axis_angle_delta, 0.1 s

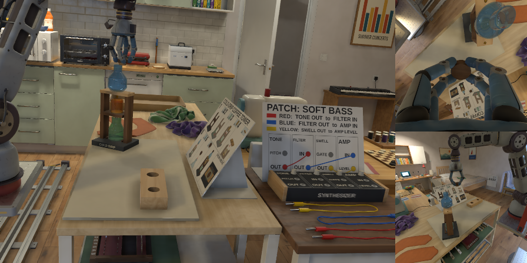R 650 433 394, 0 -1 -100, 62 79 -1, 15, tips 19 -15 145, 18 16 145, -18 16 145, -18 -17 146. Base. Camera 663 -1099 547, 19 95 -27, 98 -17 8

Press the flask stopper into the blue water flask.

position: -0.9 5.7 0.9; rotation: 0.12 0.09 0.99 3.8; gripper: 0.0; thumb: -0.1 1.6 -0.7; index: 0.2 -2.4 -1.1; middle: 0.2 -2.5 -1.2; ring: 0.2 2.6 -1.2
